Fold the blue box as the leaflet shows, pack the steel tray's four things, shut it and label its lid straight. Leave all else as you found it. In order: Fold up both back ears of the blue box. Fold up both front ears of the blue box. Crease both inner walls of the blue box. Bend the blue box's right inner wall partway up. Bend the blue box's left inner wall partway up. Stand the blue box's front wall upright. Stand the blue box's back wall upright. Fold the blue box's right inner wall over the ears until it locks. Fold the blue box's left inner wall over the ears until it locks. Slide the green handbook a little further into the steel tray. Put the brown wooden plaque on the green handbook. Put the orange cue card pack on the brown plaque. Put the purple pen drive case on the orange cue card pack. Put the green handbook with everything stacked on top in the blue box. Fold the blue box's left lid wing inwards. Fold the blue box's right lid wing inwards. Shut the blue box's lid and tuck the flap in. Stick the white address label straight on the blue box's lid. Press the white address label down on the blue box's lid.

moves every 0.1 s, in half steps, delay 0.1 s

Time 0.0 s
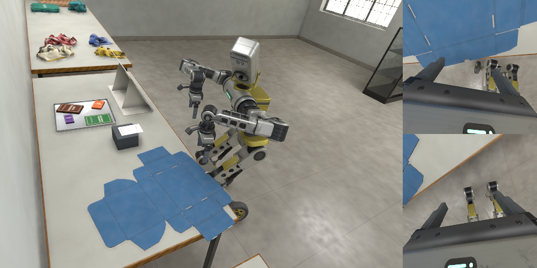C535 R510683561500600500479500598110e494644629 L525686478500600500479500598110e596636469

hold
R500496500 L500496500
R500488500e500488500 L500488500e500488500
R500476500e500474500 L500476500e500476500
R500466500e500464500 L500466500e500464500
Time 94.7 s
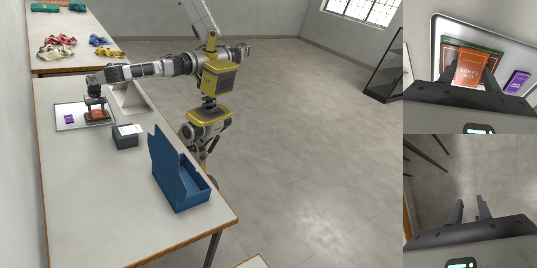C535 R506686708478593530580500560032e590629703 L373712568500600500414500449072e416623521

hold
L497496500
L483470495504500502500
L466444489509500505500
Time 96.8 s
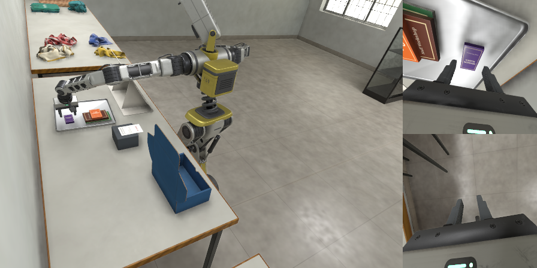C535 R506686708478593530580500560032e590629703 L337711556483594530414500449060e411629531

L500528500
L499516498
L500506500
hold
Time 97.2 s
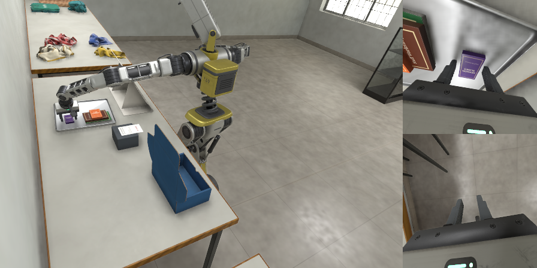C535 R506686708478593530580500560032e590629703 L337717556482594530414500449060e410633534

hold
L500502500500500500480
hold
hold
hold
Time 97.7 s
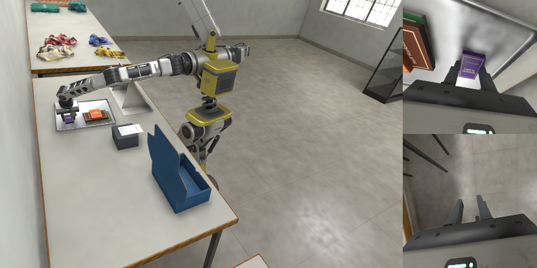C535 R506686708478593530580500560032e590629703 L337717556482594530414500449043e410633534

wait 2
L501470502
L503440500499496498500
L514436502499482498500
L530452509500464500500
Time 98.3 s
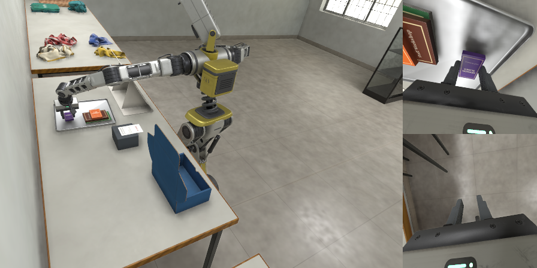C535 R506686708478593530580500560032e590629703 L337711556482594529415500448043e411628531

L541474513500450500500
L546490517500442500500
L550500519502438499500
L550500519503436500500
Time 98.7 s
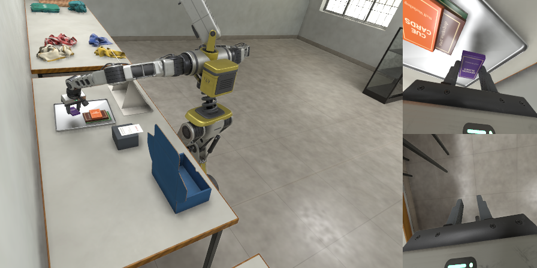C535 R506686708478593530580500560032e590629703 L345704558473594521437499422043e418622518

L550500519500434500500
L553500519500432500500
L555500518500428500500
L555500518502426499500
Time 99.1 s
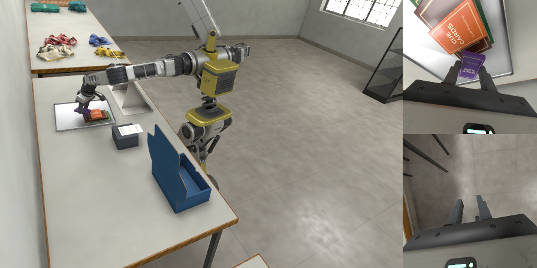C535 R506686708478593530580500560032e590629703 L356704563466594506481500402043e421620514

L556502519502426499500
L558504518500426500500
L548510516500440500500
L527524509500466500500
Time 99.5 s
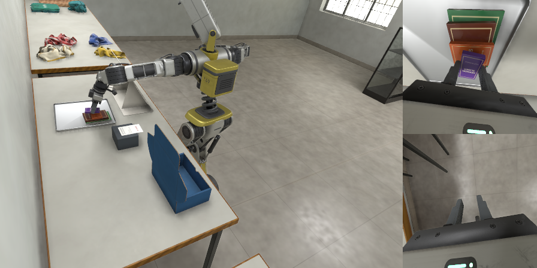C535 R506686708478593530580500560032e590629703 L369704567468594488535500406043e419621517

L510528503499486498500
hold
L500504500502500499521
hold
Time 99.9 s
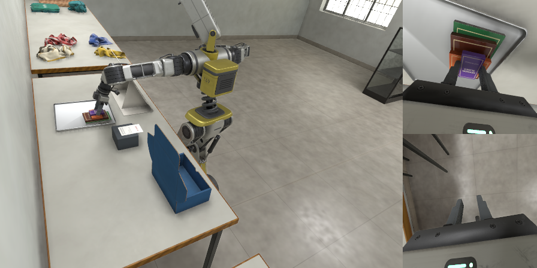C535 R506686708478593530580500560032e590629703 L372708568470594482550500413043e417623520

hold
hold
hold
hold
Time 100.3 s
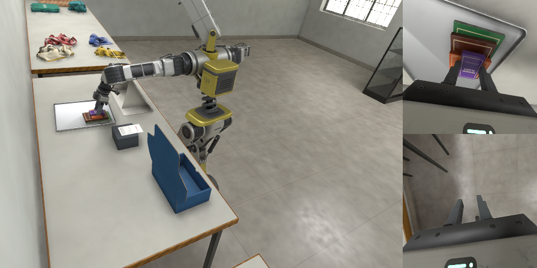C535 R506686708478593530580500560032e590629703 L372708568470594483550500413064e417623520

hold
hold
L500490497503500495513
L499462498507500487500
L499448498515500473533
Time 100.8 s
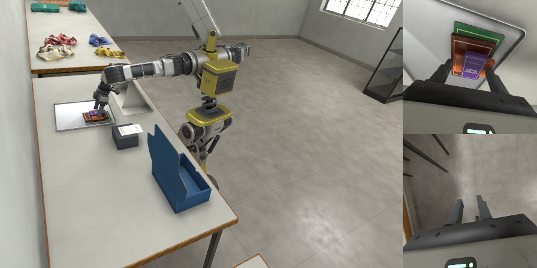C535 R506686708478593530580500560032e590629703 L373707568472595484550500413077e417622520

L502464499524500456500
L498484501525500457500
L497494502515500478500
hold
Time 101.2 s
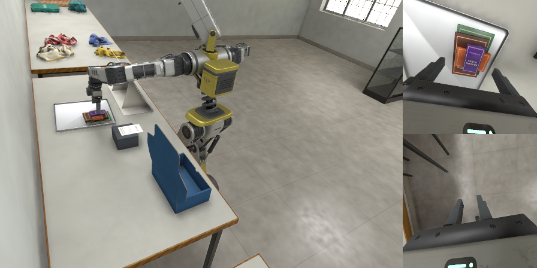C535 R506686708478593530580500560032e590629703 L372700568497600498550500413110e419621518

L501500502
hold
L500518500
L502550499500502500500
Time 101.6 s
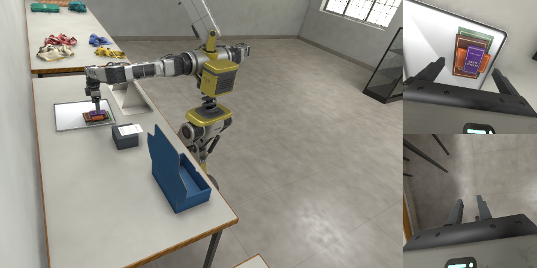C535 R506686708478593530580500560032e590629703 L372700568500600500550500413110e419621518

L502568499
L500564497
L499552498
L500542500
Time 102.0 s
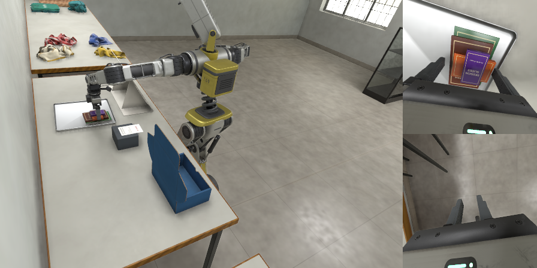C535 R506686708478593530580500560032e590629703 L372712568500600500549500413110e416623521

L501530502
L502516499
hold
L500504500500500500481
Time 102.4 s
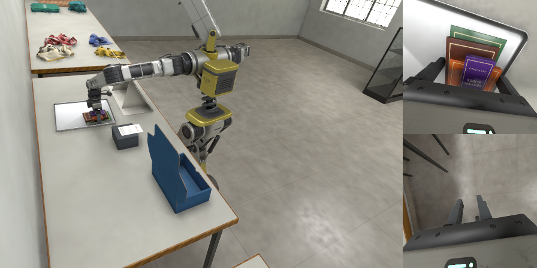C535 R506686708478593530580500560032e590629703 L372718568500600500549500413110e415625523

hold
hold
hold
hold
